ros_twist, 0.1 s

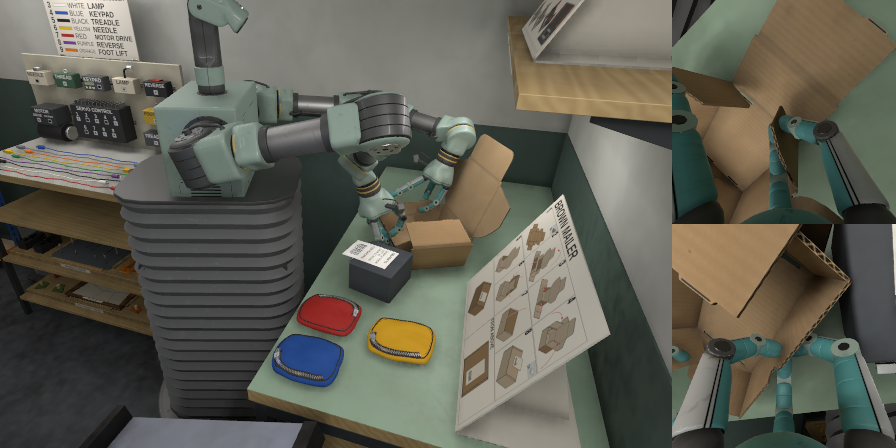R 455 -49 52, 38 5 -92, -91 -15 -38, 5, tips 0 -11 133, 9 5 134, -9 5 133. L 572 120 55, -36 -6 -93, 23 96 -15, 67, tips 0 2 144, 96 -56 129, -1 -12 145. Base. Camera 304 -1028 645, 1 87 -49, 100 -1 1

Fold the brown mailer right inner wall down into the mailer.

right_twist: {linear: {x: 0.000, y: 0.000, z: 0.000}, angular: {x: 0.00, y: 0.00, z: 0.00}}
right_gripper: {position: 0.001}
right_thumb: {thumb_x: 0.000, thumb_y: 0.025, thumb_z: -0.015}
right_index: {index_x: -0.011, index_y: -0.008, index_z: -0.019}
right_middle: {middle_x: 0.036, middle_y: -0.020, middle_z: -0.020}
left_twist: {linear: {x: 0.000, y: 0.000, z: 0.000}, angular: {x: 0.00, y: 0.00, z: 0.00}}
left_gripper: {position: 0.066}
left_thumb: {thumb_x: 0.000, thumb_y: 0.000, thumb_z: 0.000}
left_index: {index_x: 0.000, index_y: 0.000, index_z: 0.000}
left_middle: {middle_x: 0.000, middle_y: 0.000, middle_z: 0.000}
cmd_vel: {linear: {x: 0.000, y: 0.000}, angular: {z: 0.00}}
